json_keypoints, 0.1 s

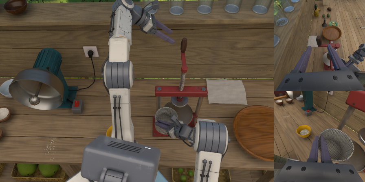R 535 275 250, -11 84 -53, 99 12 0, 7. L 707 407 613, 63 -44 -64, -57 -82 0, 54. Camera 116 -162 1292, 35 50 -79, 78 -62 -5
{"right": {"points": [547.7, 173.8, 313.9, 521.9, 273.2, 250.4, 548.2, 276.5, 250.3]}, "left": {"points": [632.0, 460.2, 689.6, 686.3, 376.9, 612.8, 728.7, 438.0, 612.5]}}

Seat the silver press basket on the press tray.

{"right": {"points": [589.4, 183.1, 314.6, 574.5, 284.6, 251.5, 594.5, 285.6, 251.6]}, "left": {"points": [632.0, 460.1, 689.5, 686.3, 376.8, 612.7, 728.7, 437.9, 612.4]}}
